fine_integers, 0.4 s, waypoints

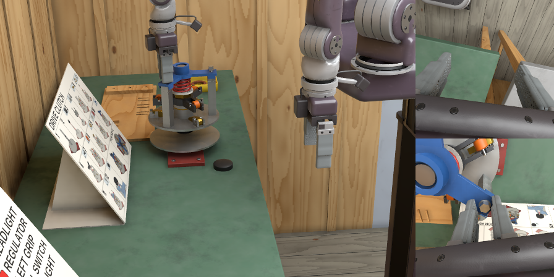R 513 -185 241, 0 0 -100, -21 98 0, 23. L 230 330 250, 0 0 -100, 0 100 0, 94. Base. Camera 539 1545 856, -7 -90 -42, -100 9 -3
51262,-18516,24150,3375,-31207,-69,2285,23020,32961,24996,-1,-31394,-9,9400,0,0,0

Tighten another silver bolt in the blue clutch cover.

51282,-18538,24172,17252,-26168,-56,2285,23027,32891,25019,-2,-31406,-14,9400,-78,64,0
